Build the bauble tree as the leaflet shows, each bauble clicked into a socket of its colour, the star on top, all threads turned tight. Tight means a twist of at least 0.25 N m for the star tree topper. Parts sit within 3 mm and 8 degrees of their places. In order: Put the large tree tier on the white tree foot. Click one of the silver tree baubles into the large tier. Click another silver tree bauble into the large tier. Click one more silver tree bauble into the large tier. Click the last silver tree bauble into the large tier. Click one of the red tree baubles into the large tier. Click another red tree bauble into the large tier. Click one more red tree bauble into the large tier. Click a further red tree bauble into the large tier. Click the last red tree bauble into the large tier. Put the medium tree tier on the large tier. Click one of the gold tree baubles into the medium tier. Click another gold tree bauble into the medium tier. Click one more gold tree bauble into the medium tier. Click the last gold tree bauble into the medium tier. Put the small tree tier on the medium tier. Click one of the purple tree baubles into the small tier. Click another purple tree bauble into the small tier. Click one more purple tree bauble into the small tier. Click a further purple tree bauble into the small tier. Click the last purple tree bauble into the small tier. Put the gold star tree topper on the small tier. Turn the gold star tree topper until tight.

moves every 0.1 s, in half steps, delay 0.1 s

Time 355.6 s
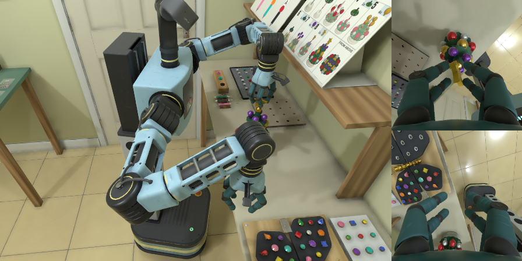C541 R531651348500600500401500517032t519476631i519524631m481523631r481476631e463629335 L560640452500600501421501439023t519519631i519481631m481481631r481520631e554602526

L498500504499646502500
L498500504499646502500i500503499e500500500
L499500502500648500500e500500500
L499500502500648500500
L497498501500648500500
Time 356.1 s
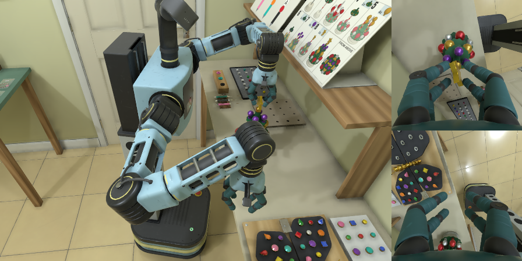C541 R531651348500600500401500517032t519476631i519524631m481523631r481476631e463629335 L560640452500600500407500536022t519519631i519481631m481481631r481519631e554603526

L497500503500644500500
L497500503500624500500e506516496
L498500504500596500500
L497498503500560500500r500498500
hold
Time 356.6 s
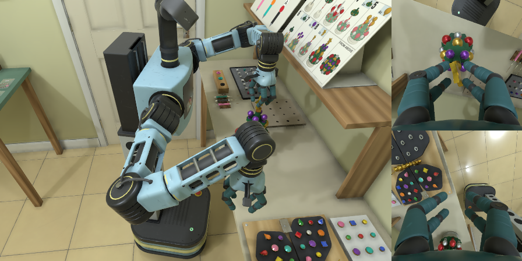C541 R531651348500600500401500517032t519476631i519524631m481523631r481476631e463628335 L560640452500600500467500594022t519519631i519481631m481481631r481519631e555606526

hold
L499500502r500498500
hold
hold
hold
L498480504500462500500
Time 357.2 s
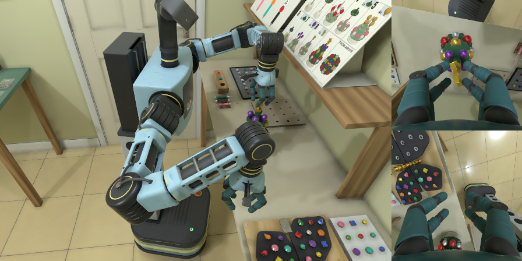C541 R531651348500600500401500517032t519476631i519524631m481523631r481476631e463628335 L560640451500600500475500597022t519519631i519481631m481481631r481519631e555606525

L498466504500424500500e485460500
L498464504500382500500r500499500e479444503
L499478502498362499500i500499500r500501500e478446505
L499490502498350499500e481458507
L499496502498344499500e484466506
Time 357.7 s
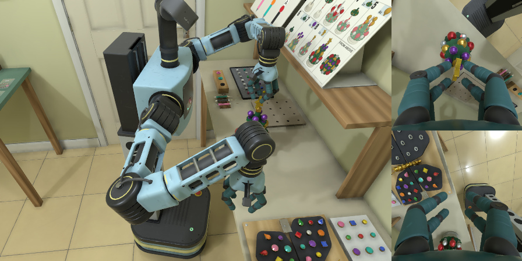C541 R531651348500600500401500517032t519476631i519524631m481523631r481476631e463629335 L560636452500600500423500564020t519519631i519483631m481481631r481518631e552599526

L498498504498342499500r500501500
L498498504500342500500i500499500
L498500504500342500500e481468502
L499498502500342500500
L497498501498342499500
